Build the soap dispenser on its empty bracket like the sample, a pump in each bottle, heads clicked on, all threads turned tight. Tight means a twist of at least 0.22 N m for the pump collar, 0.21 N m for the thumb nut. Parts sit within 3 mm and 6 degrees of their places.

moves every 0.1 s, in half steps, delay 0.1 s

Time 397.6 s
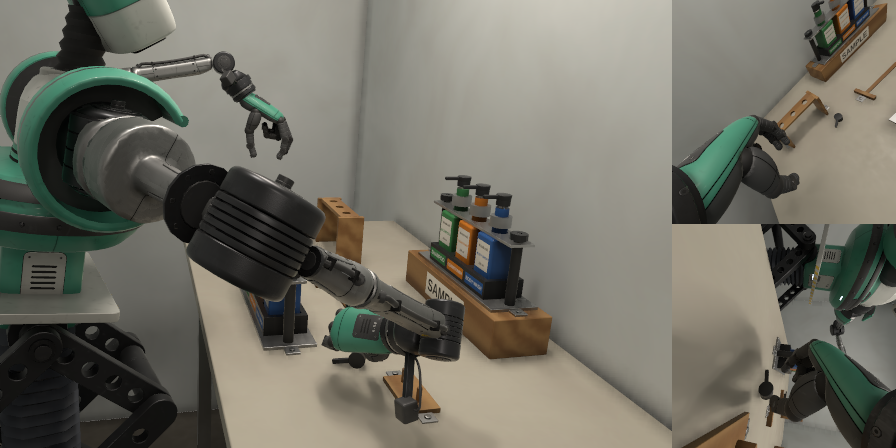C516 R517613476505560580403485517024t515519624i515574626m506543574r490540566l479539559e489544387 L467566629500600500400500493045t515483624i524423625m506423626r490460566l478461559e363534607

hold
hold
hold
hold
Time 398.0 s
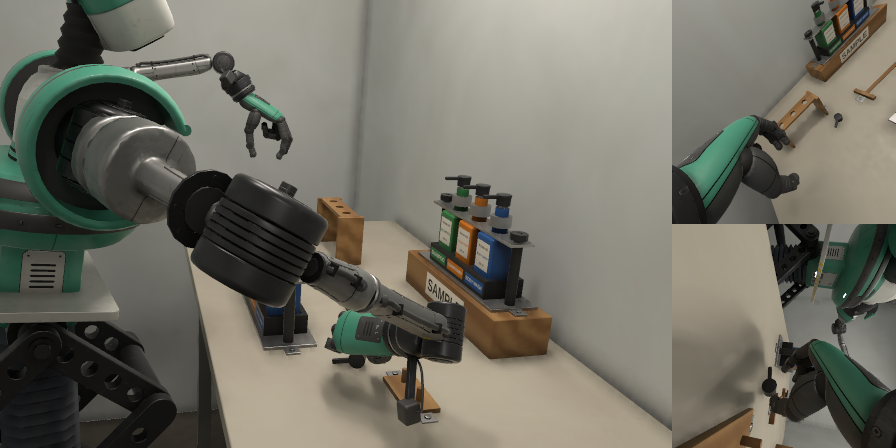C516 R518614477505560580403486517024t515519624i515574626m506543574r490540566l479539559e489545387 L467566629500600500400500493045t515483624i524423625m506423626r490460566l478461559e363534607

R500500500
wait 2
R501502510
R502506523499500502500
R503510533501500503500
R505512534502500504500e516522520
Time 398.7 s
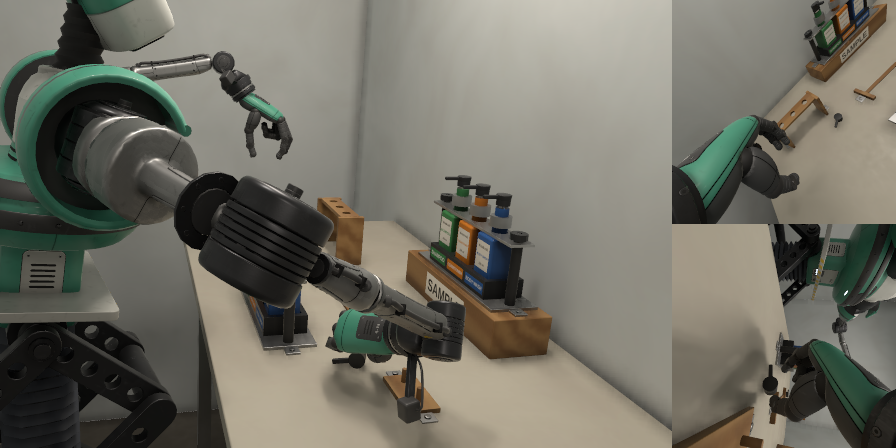C516 R518615480505561579403485517024t515519624i515574626m506543574r490540566l479539559e491545389 L467566629500600500400500493045t515483624i524423625m506423626r490460566l478461559e363534607

R502516523501500503500e511526516
R499520509t500503500i500496500
R500512500t500509500i500491500
Rt500512500i500487500
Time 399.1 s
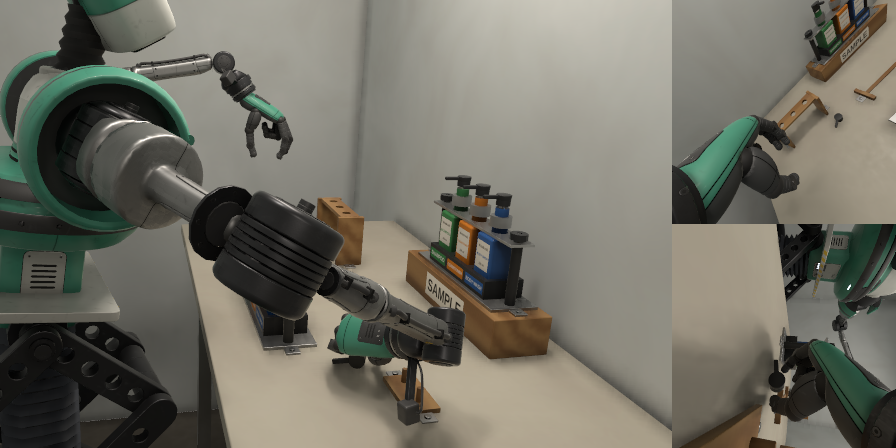C516 R519619484504560580403483517022t515521624i515572626m506543574r490540566l479539559e493549392 L467566629500600500400500493045t515483624i524423625m506423626r490460566l478461559e363534607

Rt500501500i500497499
Rt501506499i501493498m500500499r500500499l500500499e497508498
Rt501509497i502490496m500500497r500500497l501500497
R500500500t501510498i501490498
